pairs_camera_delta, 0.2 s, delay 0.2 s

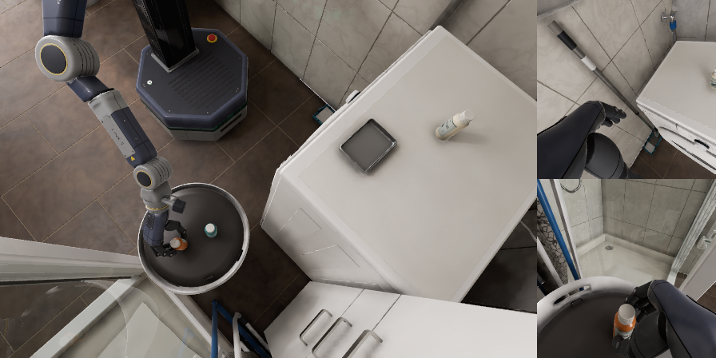R -259 182 869, 36 49 79, -57 79 -23, 37, tips 15 22 124, 22 74 125, 4 74 125, -13 70 121, -28 73 110. L 225 -438 513, -15 42 89, -94 21 -26, 96, tips 15 12 123, 21 -106 124, 4 -106 125, -13 -107 122, -28 -104 102. Camera 1461, 8 -29 -95

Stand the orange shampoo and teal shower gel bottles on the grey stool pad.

R: position x=+0 y=-2 z=-2 grip=+11 thumb thumb_x=+0 thumb_y=-8 thumb_z=+0 index index_x=+0 index_y=+5 index_z=+0 middle middle_x=+0 middle_y=+5 middle_z=+0 ring ring_x=+0 ring_y=+9 ring_z=+0 little little_x=+0 little_y=+8 little_z=+0 | L: position x=+0 y=+0 z=+0 rotation rx=-0.1 ry=+0.0 rz=+0.0
